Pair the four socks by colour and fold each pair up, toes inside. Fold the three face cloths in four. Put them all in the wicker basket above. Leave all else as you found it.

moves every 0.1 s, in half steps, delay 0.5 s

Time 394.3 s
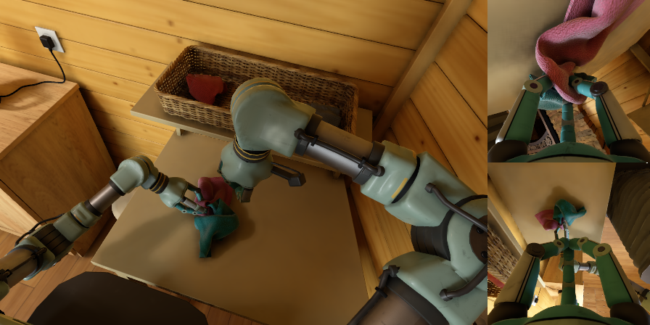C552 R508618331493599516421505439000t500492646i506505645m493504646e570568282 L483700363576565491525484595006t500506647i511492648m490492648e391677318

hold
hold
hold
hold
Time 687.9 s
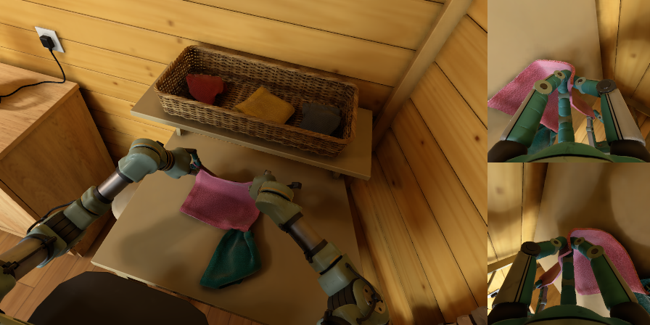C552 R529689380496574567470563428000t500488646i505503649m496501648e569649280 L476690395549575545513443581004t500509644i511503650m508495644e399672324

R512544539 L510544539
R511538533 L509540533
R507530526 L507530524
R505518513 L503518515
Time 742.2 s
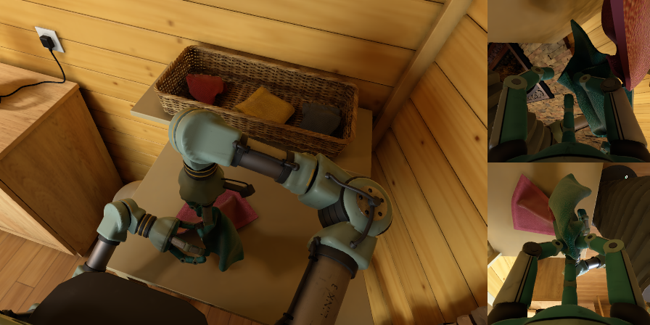C552 R490638328500600500429500429005t500491645i514508641m497506646e553597307 L489684322594521472528500596041t500517647i529483647m470483647e406696279

L483494504
L476492507
R498496498500496500500 L470492508
R498496498500492500500 L468490507
R498496498500482500500 L468492507
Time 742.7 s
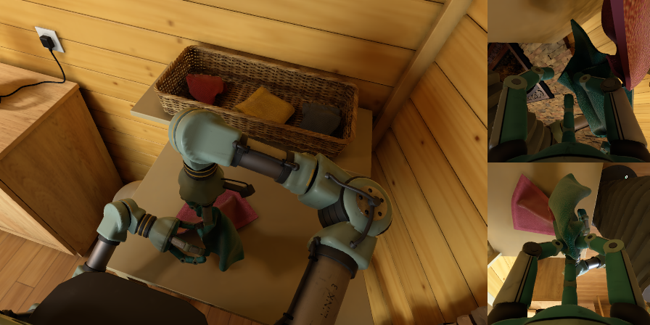C552 R490638328500600500429500429005t500491645i514508641m497506646e553597307 L489684322594521472528500596041t500517647i529483647m470483647e406696279

R498498498500474500500e500500500 L470492506
R500498498500466500500 L474492505500498500500
R500498498500462498500 L477494501500494500500
R500498498500458500500e500502500 L480494498500488500500
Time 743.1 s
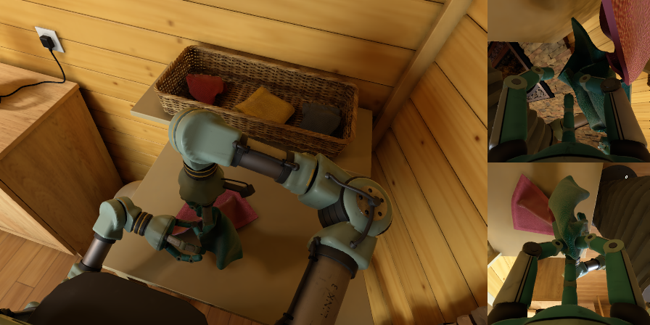C552 R490638328500600500430500429005t500491645i514508641m497506646e553597307 L485683324594521472528500596041t500517647i529483647m470483647e403696280

R498498498500456500500 L482496496500482500500e505510460
R500496498500458500500 L483496494500478500500
R501496496500462500500e498504502 L485496493500476500500
R501496496500470500500 L489496494500478500500
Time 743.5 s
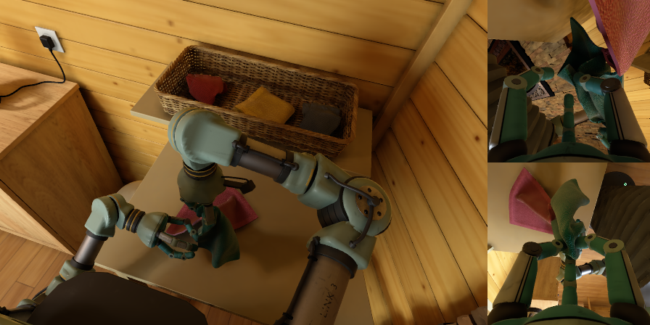C552 R489638328500600500439500421005t500491645i514509641m496506646e553597307 L480682325594521473528500596041t500517647i529483647m470483647e398696282

R500498498500478500500e505494497 L493496494500482500500
hold
L498498498500494500500
hold
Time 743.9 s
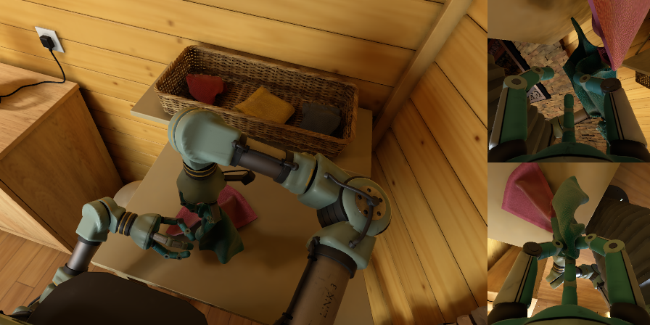C552 R489638328500600500460500408005t500492645i514509641m497506646e553597307 L477682325596521481520500598041t500517647i529483647m470483647e397697276

hold
hold
hold
hold
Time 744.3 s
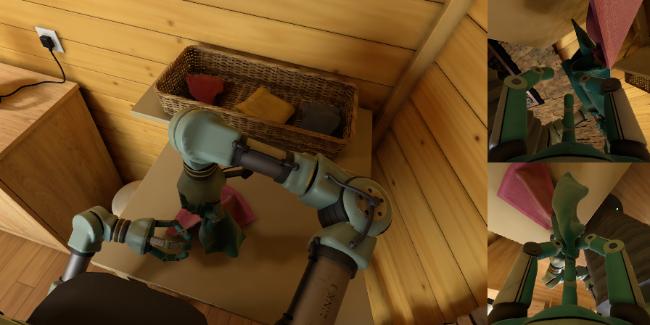C552 R490638328500600500474500404005t500492645i514509641m497506646e553597307 L476681325597521491509500600041t500517647i529483647m470483647e399698269

R497496497
hold
hold
hold
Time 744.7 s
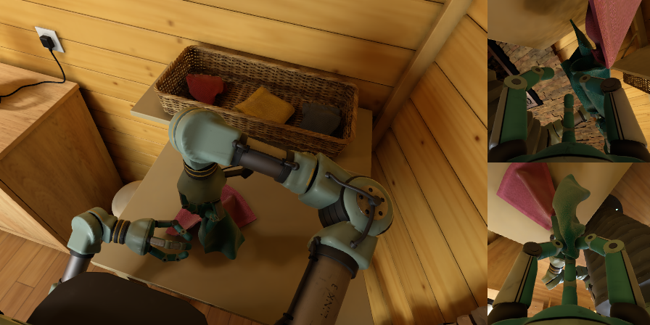C552 R490638328500600500474500403005t500492645i514509641m497506646e554596307 L476681325597521492508500600041t500517647i529483647m470483647e399698268

hold
hold
hold
hold
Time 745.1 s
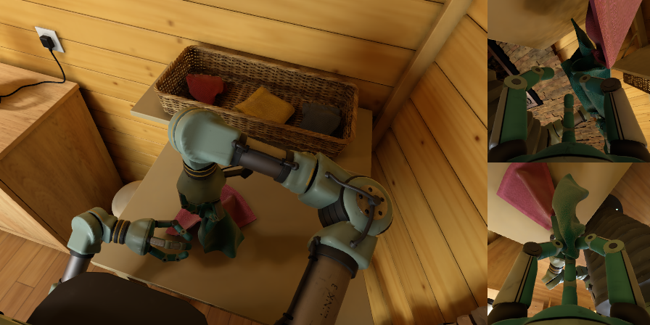C552 R489638328500600500474500403005t500492645i514509641m497506646e553596307 L476681325597521492508500600041t500517647i529483647m470483647e399698268

hold
hold
hold
hold
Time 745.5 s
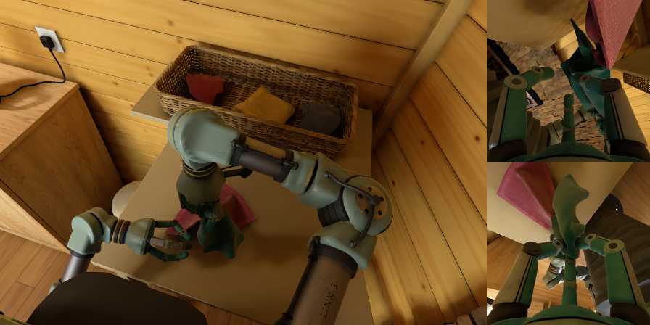C552 R489638328500600500474500403005t500492645i514509641m497506646e553596307 L476681325597521492508500600041t500517647i529483647m470483647e399698268

hold
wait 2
L492496500t500513500i497502500m503502500
L483496504t500522500i504498500m496498500
L467494511t500520500i506497500m495497500
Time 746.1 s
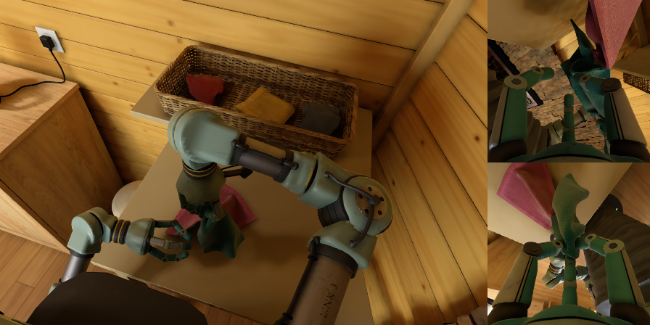C552 R489638328500600500474500403005t500492645i514509641m497506646e553596307 L476681325597521492508500600041t500517647i529483647m470483647e399698268

L458492515
L449492520m497498500
L451492520e462494523
L457494521
L469494522
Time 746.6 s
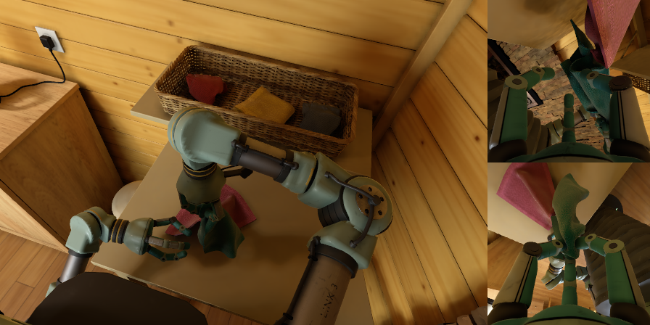C552 R489638328500600500474500403005t500492645i514509641m497506646e553596307 L474681325597521492508500600052t500533647i530483647m470483647e398698268

L485498523499498504500
L497502524500496510500
L507510526500494518500
L512514529503490525500
